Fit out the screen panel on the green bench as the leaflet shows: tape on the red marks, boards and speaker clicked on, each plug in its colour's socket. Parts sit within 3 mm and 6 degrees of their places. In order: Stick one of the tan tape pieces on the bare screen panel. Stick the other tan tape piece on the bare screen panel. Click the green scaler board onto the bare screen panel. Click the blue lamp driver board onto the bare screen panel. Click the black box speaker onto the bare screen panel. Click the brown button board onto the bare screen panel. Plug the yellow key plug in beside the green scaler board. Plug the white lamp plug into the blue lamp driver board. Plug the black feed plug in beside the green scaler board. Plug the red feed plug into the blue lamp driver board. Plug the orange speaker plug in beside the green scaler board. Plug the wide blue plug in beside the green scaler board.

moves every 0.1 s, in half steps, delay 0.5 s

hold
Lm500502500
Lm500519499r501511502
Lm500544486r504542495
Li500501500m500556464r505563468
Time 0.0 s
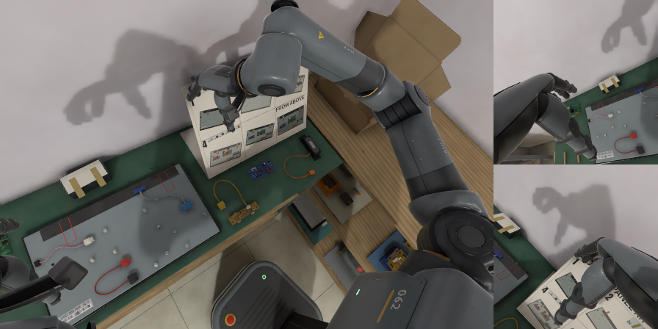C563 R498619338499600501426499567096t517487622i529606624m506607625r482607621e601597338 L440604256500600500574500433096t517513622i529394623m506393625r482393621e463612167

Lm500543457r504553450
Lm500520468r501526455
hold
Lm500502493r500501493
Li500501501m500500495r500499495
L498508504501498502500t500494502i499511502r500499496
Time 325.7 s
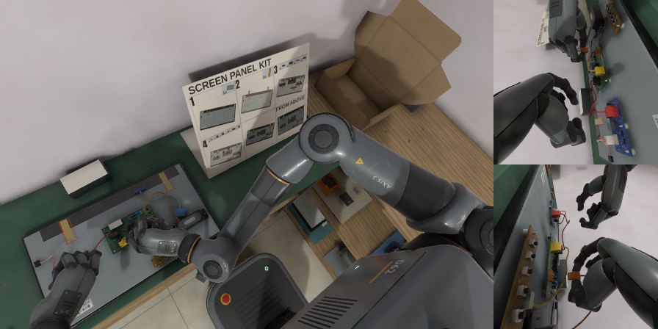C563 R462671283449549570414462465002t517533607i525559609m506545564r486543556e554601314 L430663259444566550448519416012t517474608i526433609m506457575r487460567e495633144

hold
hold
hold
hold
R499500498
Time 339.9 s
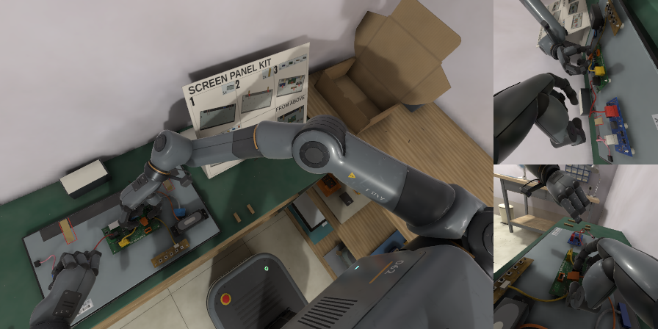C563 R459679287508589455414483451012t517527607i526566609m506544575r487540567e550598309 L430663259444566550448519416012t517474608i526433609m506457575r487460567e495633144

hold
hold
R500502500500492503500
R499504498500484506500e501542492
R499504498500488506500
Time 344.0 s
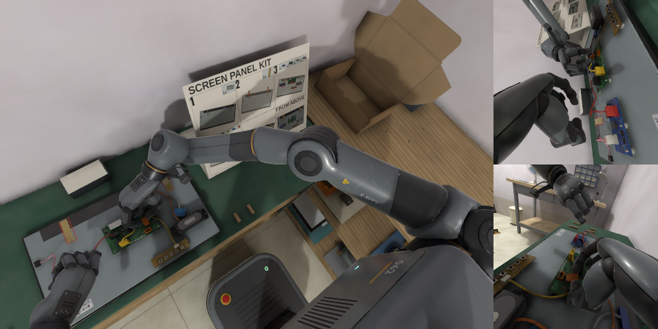C563 R459679287508589455419480445004t517530607i525557609m506544567r487541560e550604308 L430663259444566550448519416012t517474608i526433609m506457575r487460567e495633144

R510498484512530490500t501504499r500500499e521450524
R510498484512530490500t501505499i499494497m500501499r500501498e513450512
R510500484512530490500m500501498
R510500484512530490500t501506498i499493496m500500497r500501498
R510502487512526490500t501507498m500500497r500501498
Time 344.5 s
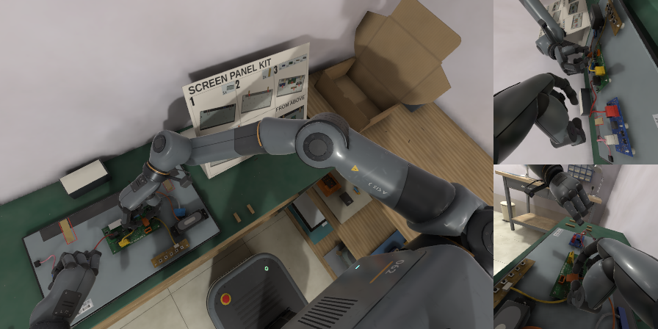C563 R460677286507591459412486454004t517530607i525557609m506544567r487541560e554593314 L430663259444566550448519417012t517474608i526433609m506457575r487460567e495633144

R508508491508518494500
R503512495505510496500
R502508499t502505498
Rt502504499i500494497
Ri499495497m500500502r500499501
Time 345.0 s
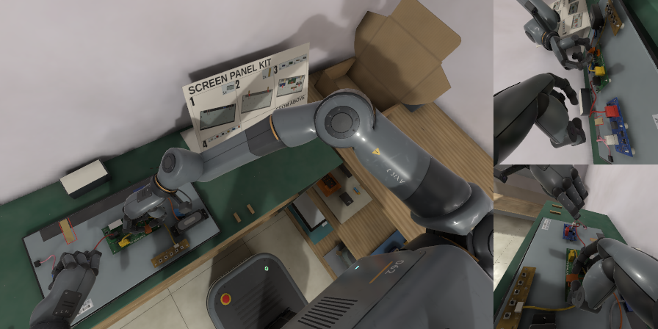C563 R463677282506594468402499480003t516530607i525556610m506545565r487542558e555581315 L430663259444566550448519417012t517474608i526433609m506457575r487460567e495633144

Rt501504499m500500503r500499502
Ri500495498r500499503
R500504500t501503499m500500503
R502508499r500499502
R503510500m500499502
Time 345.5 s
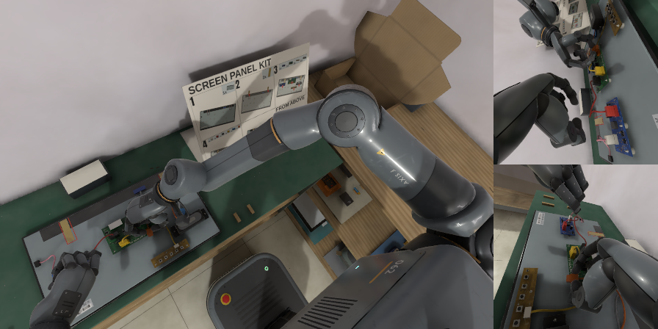C563 R464679281506595470401502487004t517530607i525556610m506545563r486543557e555580314 L430663259444566550448519416012t517474608i526433609m506457575r487460567e495633144

R501508502t501504499
R498506501
R500508503
R500508503
R500510503
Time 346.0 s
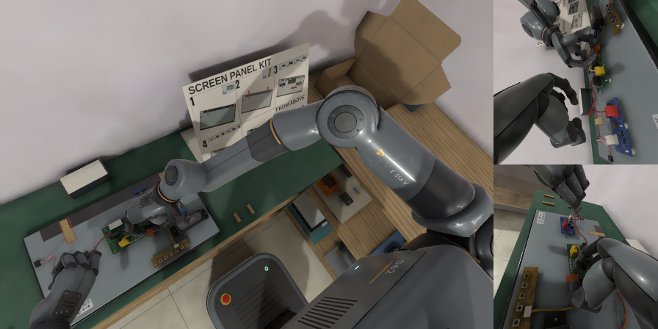C563 R464680281506595470401502486004t517530608i525556610m506545568r487541560e555581314 L430663259444566550448519416012t517474608i526433609m506457575r487460567e495633144

hold
hold
R500496503t501507498i499493497
R500486503503500500500t501509497i499491495m500501498r500501499
R500482500512498505500i499491495m500500497r500501498
R502482499523498512500t501506498i499494496r500501497
